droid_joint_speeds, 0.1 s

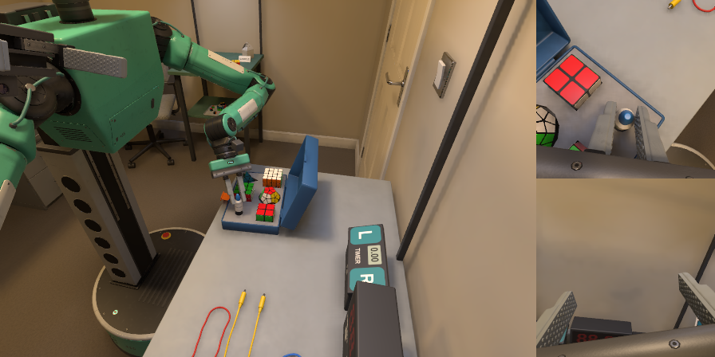R joints 31 60 32 142 -124 90 10, 439 -440 582, 100 -6 -7, -3 -93 36, 110. L joints 57 26 -87 123 -146 68 44, 439 -65 90, 35 -49 -80, -81 -58 0, 21. Torso joints 649. Base. Camera 680 -664 660, -19 77 -61, 97 23 -1

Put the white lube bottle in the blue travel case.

[0.00, 0.00, 0.00, 0.00, 0.00, 0.00, 0.00, 0.00, -0.01, 0.00, -0.01, -0.01, -0.02, -0.01, 0.00, 0.83, 0.000, 0.000, 0.000, 0.00]
